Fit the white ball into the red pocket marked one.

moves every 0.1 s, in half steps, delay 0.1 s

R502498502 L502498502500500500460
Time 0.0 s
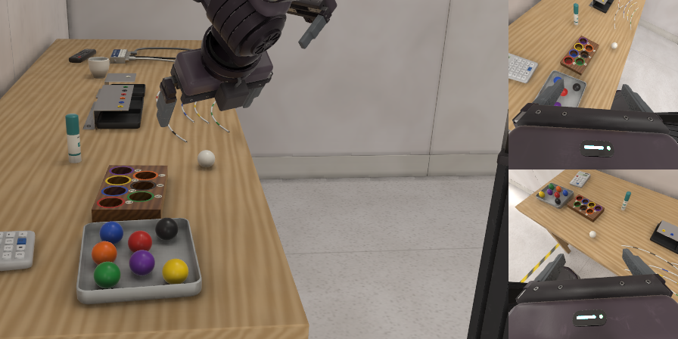C521 R517561585445567449429496570110e628505636 L487565462474568569589488545110e517442421

L503500516498498500460
L501504538496496498460
R504500500 L500510562492494497500
L499512580489492495460
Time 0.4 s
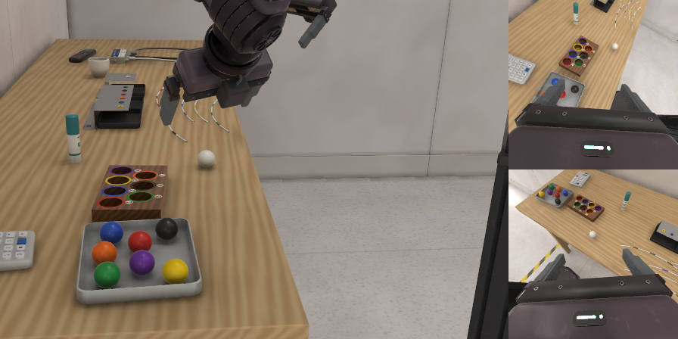C521 R517561585446567449429496570110e628505636 L487566467474569567588488547099e517442421

L500514592488492495468
L501516598486492495500
L501518600488490495500
L499518600488490495500
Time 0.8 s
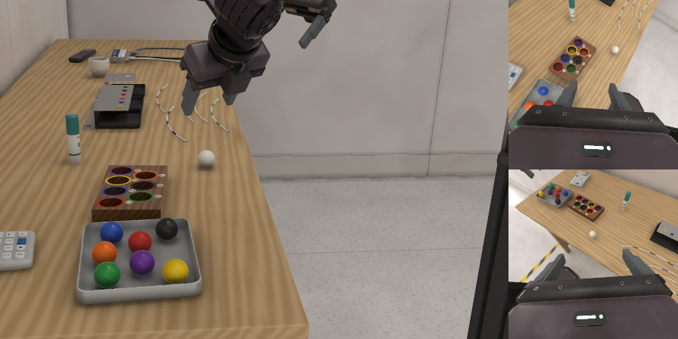C521 R517561585446567449429496570110e628505636 L487570488472576558584490554060e517446420

L499518599487490493500
L499520599488490495500
L499524599488490495500
L499526597486490495500
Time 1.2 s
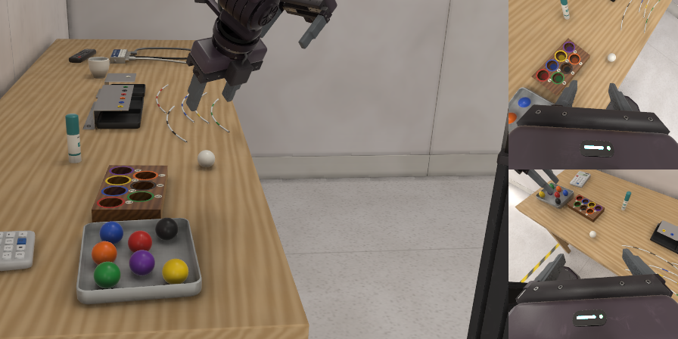C521 R517561584446567449429496570110e628505636 L486575510471582549579492561060e520466417

L499528597485490493500
L497532597487492493500
L497542595488492495500
L498548591488490495500
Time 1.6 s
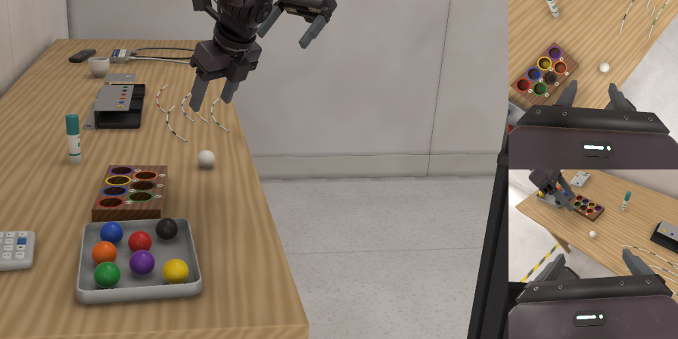C521 R517561585446567449429496570110e628505636 L484582532472588538574495567060e522497429

L499556578488490495500
L496562563488490495500
L496558543489492495500
L496546524494496497500
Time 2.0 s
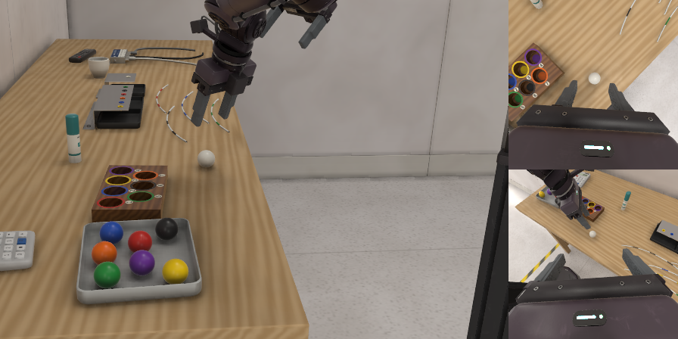C521 R517561585446567449429496570110e628505636 L483594547473592528569498572060e521515450

R502498498 L499530508496498498500
L500516500498498500500
L500506498
L500502498
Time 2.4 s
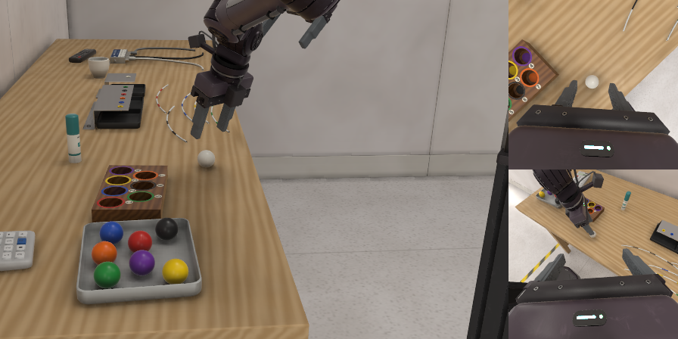C521 R517561585446567449429496570110e628505636 L483602550473593524567500574060e520518458

L500500500
hold
hold
hold
hold
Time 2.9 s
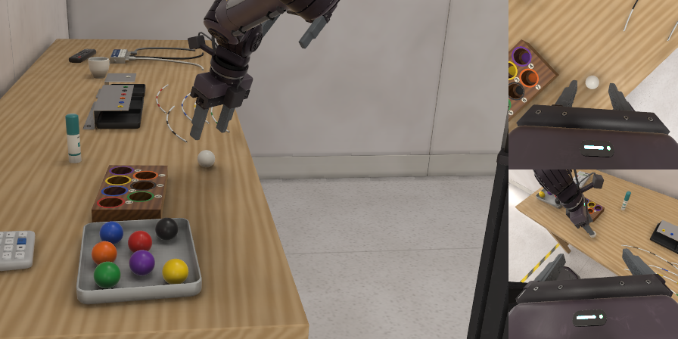C521 R517561585446567449429496570110e628505636 L482602550473593524567500574060e520518458

hold
L504498498
hold
L502498498
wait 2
L498522500
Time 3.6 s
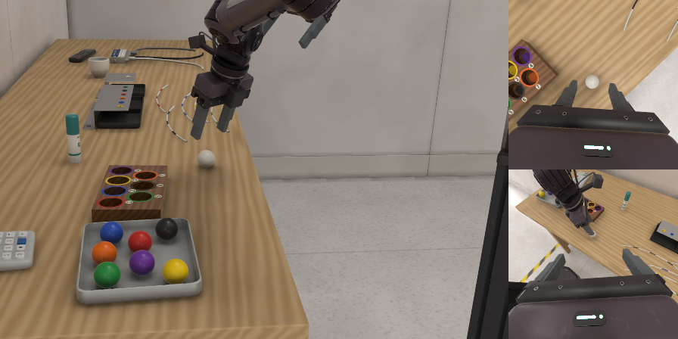C521 R517561585446567449429496570110e628505636 L483602550473593524567500574060e520518458

L494546501500498500500
L494552503
L494548503
L496536502
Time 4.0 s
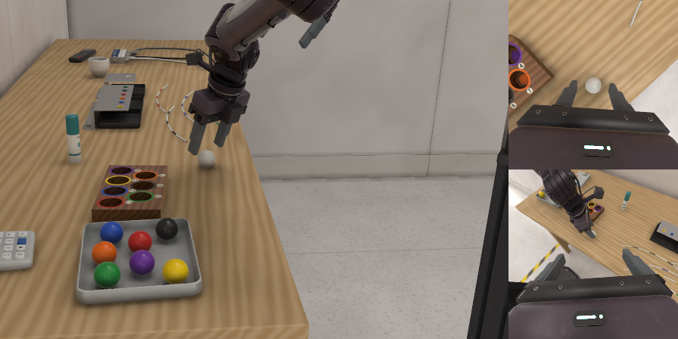C521 R517561585446567449429496570110e628505636 L481611551473593524567500574060e520519461

L498524502
L500510500
L502502498
hold
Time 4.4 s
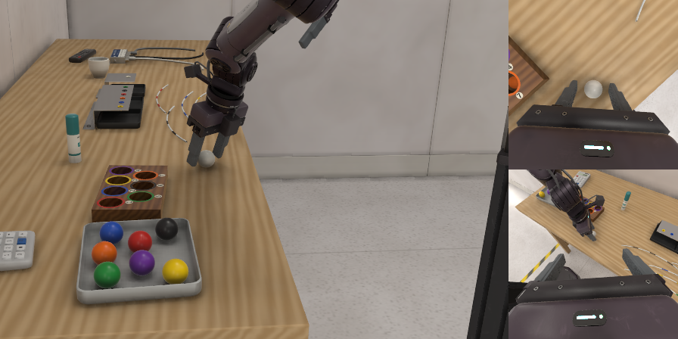C521 R517561585446567449429496570110e628505636 L481616551473593524567500574060e520520464

L502500498500500500460
L502500498500500500460
L502498500500500500460
L502498500500500500460
L502498500500500500460
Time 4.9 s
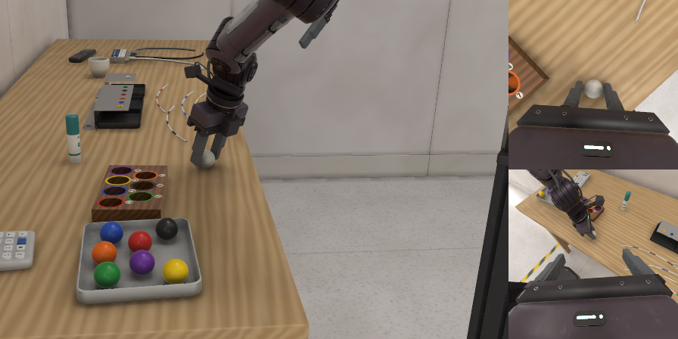C521 R517561585446567449429496570110e628505636 L481616551473593524567500574035e520520464

hold
L500498498
hold
hold
hold
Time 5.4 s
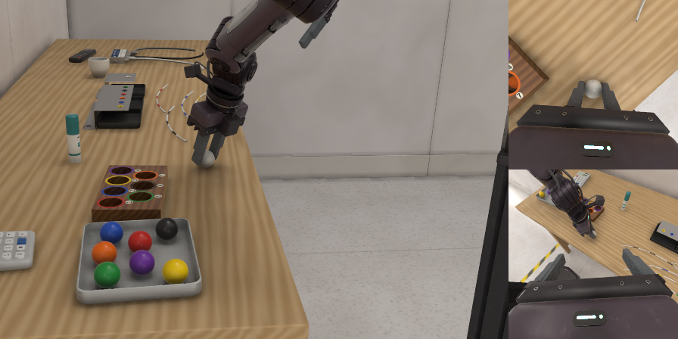C521 R517561585446567449429496570110e628505636 L481616551473593524567500574033e520520464

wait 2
L501480494
L501458488502498500500
L493446470502490500500
L483442451500484500500e508488457
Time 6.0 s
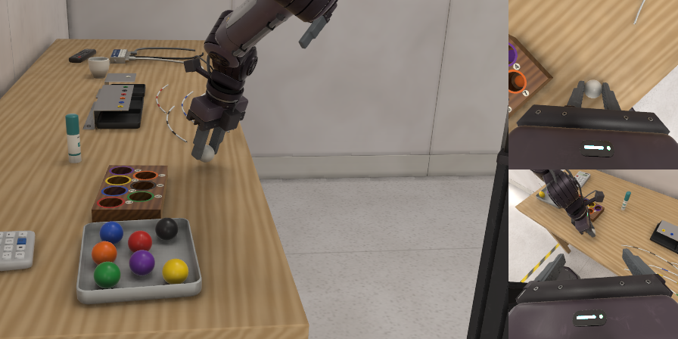C521 R517561585446567449429496570110e628505636 L481611550473593524566500575033e520519461

L474448432500478500500
L464456419500474500500
L460468411500474500500
L457476408500474500500
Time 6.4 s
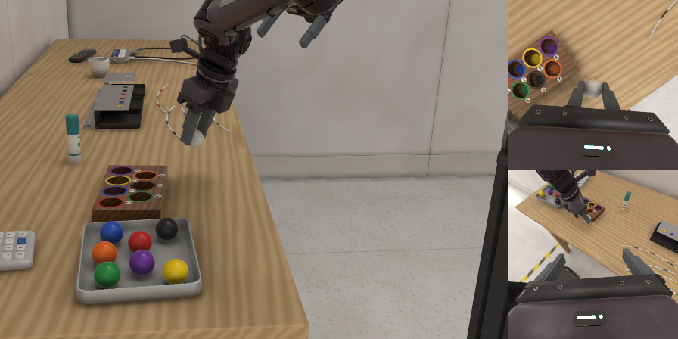C521 R517561585446567449429496570110e628505636 L475600537470593520554500584033e522515450

L457486406500474500500
L455494406500472500500
L457500406500472500500e507482471
L457504408498474500500e508484475
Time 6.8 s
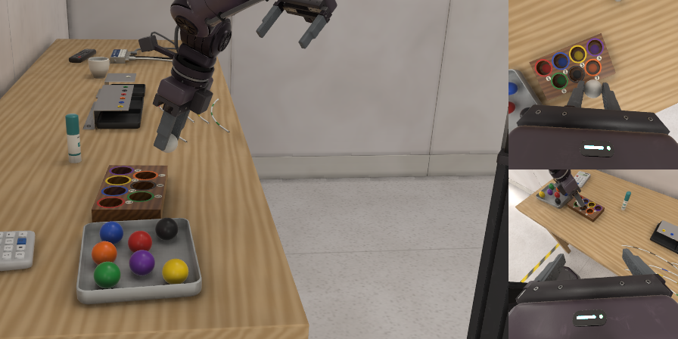C521 R517561585446567449429496570110e628505636 L465597516466593513535499594033e523509439

L460510413498474500500e504488482
L465514421500474500500
L474516440500480500500
L484514459500486502500
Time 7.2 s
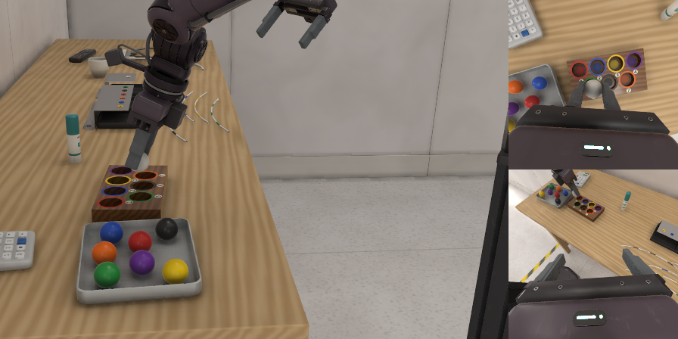C521 R517561585446567449429496570110e628505636 L455599497465593506516499599033e524505434

L492508477
L497504490500498500500
hold
L500500500500498500500
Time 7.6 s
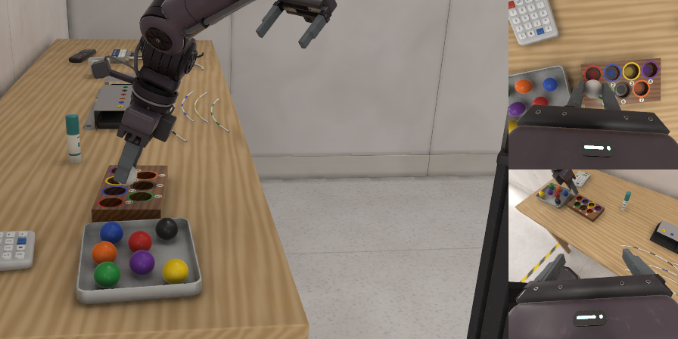C521 R517561585446567449429496570110e628505636 L453602491464593504509499600033e524505434

hold
L502498500
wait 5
L502498502
hold
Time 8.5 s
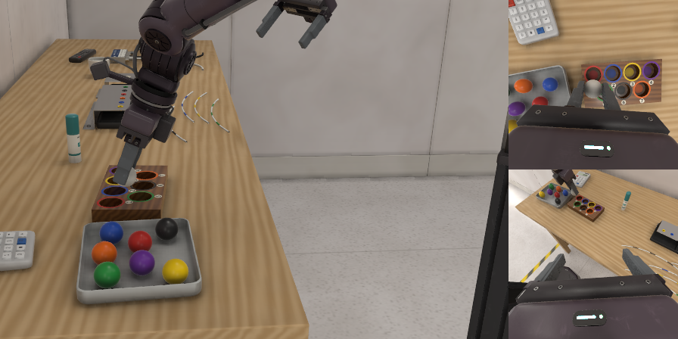C521 R517561585446567449429496570110e628505636 L452602491464593504508499600033e524505434

hold
L504498500
hold
L496504500
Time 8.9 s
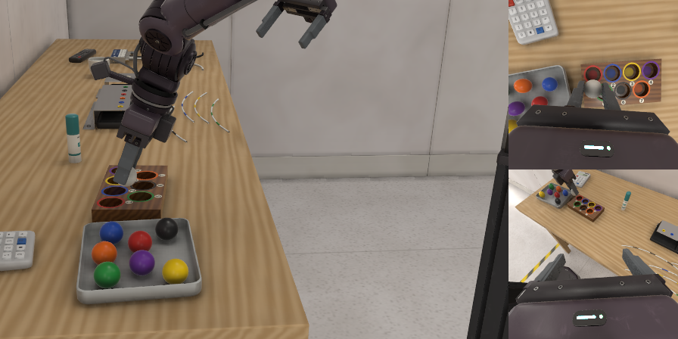C521 R517561585446567449429496570110e628505636 L453602491464593504508499600033e524505434

L482514502
L476522502498502500500
L476526502
L482526502
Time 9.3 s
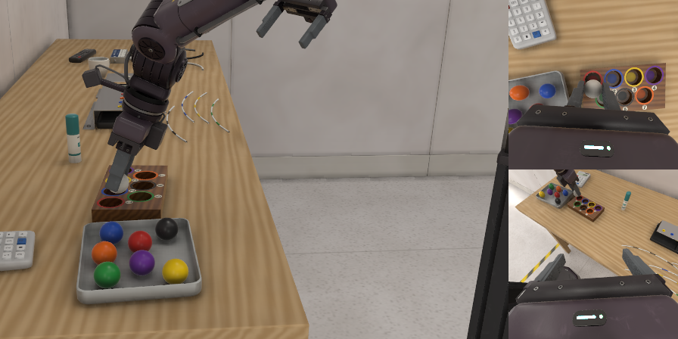C521 R517561585446567449429496570110e628505636 L448606491465593503509500600033e523507437

L492524501
L498518500
L500512498
L502508500
